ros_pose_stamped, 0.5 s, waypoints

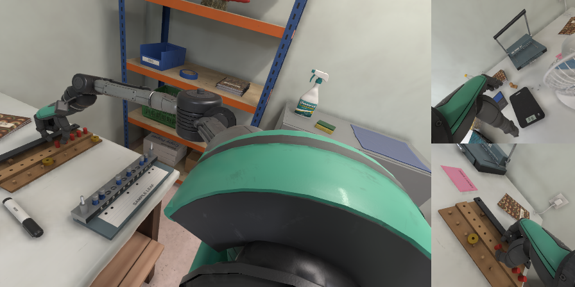R 672 -443 799, 4 2 -100, 94 34 5, 11, tips 15 28 124, 15 66 125, 7 43 74, -10 40 66, -21 39 60. L 515 242 1132, 0 0 -100, -100 0 0, 96, tips 15 12 123, 21 -106 124, 4 -106 125, -13 -107 122, -28 -104 102. Base. Head -72 30. Camera 128 -86 1226, 15 -82 -55, -93 -31 22
right_pose: {position: {x: 0.6716, y: -0.4429, z: 0.7988}, orientation: {x: 0.573, y: 0.819, z: 0.019, w: 0.013}}
right_gripper: {position: 0.0113}
right_thumb: {thumb_x: 0.0148, thumb_y: 0.0283, thumb_z: 0.1240}
right_index: {index_x: 0.0148, index_y: 0.0664, index_z: 0.1253}
right_middle: {middle_x: 0.0066, middle_y: 0.0430, middle_z: 0.0738}
right_ring: {ring_x: -0.0097, ring_y: 0.0403, ring_z: 0.0657}
right_little: {little_x: -0.0212, little_y: 0.0392, little_z: 0.0597}
left_pose: {position: {x: 0.5155, y: 0.2418, z: 1.1321}, orientation: {x: -0.707, y: 0.707, z: -0.001, w: 0.001}}
left_gripper: {position: 0.0960}
left_thumb: {thumb_x: 0.0151, thumb_y: 0.0120, thumb_z: 0.1231}
left_index: {index_x: 0.0211, index_y: -0.1057, index_z: 0.1242}
left_middle: {middle_x: 0.0040, middle_y: -0.1062, middle_z: 0.1253}
left_ring: {ring_x: -0.0125, ring_y: -0.1069, ring_z: 0.1215}
left_little: {little_x: -0.0281, little_y: -0.1044, little_z: 0.1022}
base: {forward: 0.0000, left: 0.0000, turn_left: 0.000}
head: {pan: -1.255, tilt: 0.524}

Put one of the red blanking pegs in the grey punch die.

right_pose: {position: {x: 0.6718, y: -0.4429, z: 0.7913}, orientation: {x: 0.573, y: 0.819, z: 0.020, w: 0.014}}
right_gripper: {position: 0.0014}
right_thumb: {thumb_x: 0.0149, thumb_y: 0.0343, thumb_z: 0.1240}
right_index: {index_x: 0.0163, index_y: 0.0570, index_z: 0.1255}
right_middle: {middle_x: 0.0065, middle_y: 0.0431, middle_z: 0.0737}
right_ring: {ring_x: -0.0099, ring_y: 0.0404, ring_z: 0.0656}
right_little: {little_x: -0.0210, little_y: 0.0389, little_z: 0.0591}
left_pose: {position: {x: 0.5155, y: 0.2414, z: 1.1322}, orientation: {x: -0.707, y: 0.707, z: 0.000, w: 0.000}}
base: {forward: 0.0000, left: 0.0003, turn_left: 0.000}
head: {pan: -1.254, tilt: 0.524}
